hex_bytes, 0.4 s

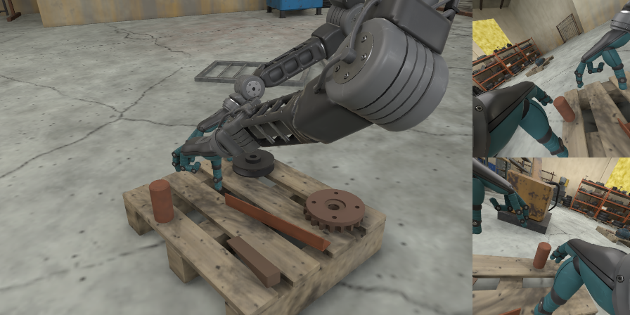R -93 514 952, -9 95 -30, -96 -16 -21, 92, tips 15 -7 124, 24 100 125, 6 101 125, -10 41 66. L -108 472 787, -19 96 19, 84 26 -47, 91, tips 15 7 125, 23 -97 127, 6 -100 125, -10 -40 66. Base. Camera 780, -2 48 88, 100 4 0

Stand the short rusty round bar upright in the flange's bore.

7D4C2098C73DB00C2C09780080080080080080080080080080080080073641495475AAF42E70DA800800800800800800800800800800800800800800800
